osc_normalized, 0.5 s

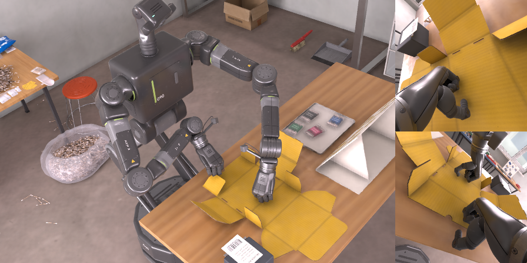R 341 -25 14, 0 0 -100, 100 -8 0, 10, tips 16 18 106, 20 42 63, 6 43 74, -10 40 66, -21 39 60. L 544 15 -8, -6 25 -97, -27 93 26, 11, tips 16 -16 107, 21 -42 63, 6 -43 74, -10 -40 66, -21 -39 60. Base. Camera 1311 -856 1381, -59 46 -66, 69 71 -11

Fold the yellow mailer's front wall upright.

[0.011, -0.009, 0.001, 0.000, 0.000, 0.000, 0.80, 0.000, 0.000, 0.000, 0.000, 0.000, 0.000, 0.000, 0.000, 0.000, 0.000, 0.000, 0.000, 0.000, 0.000, 0.000, 0.000, 0.000, 0.000, 0.000, 0.000, 0.000, 0.78, 0.000, 0.000, 0.000, 0.000, 0.000, 0.000, 0.000, 0.000, 0.000, 0.000, 0.000, 0.000, 0.000, 0.000, 0.000, 0.000, 0.000, 0.000]
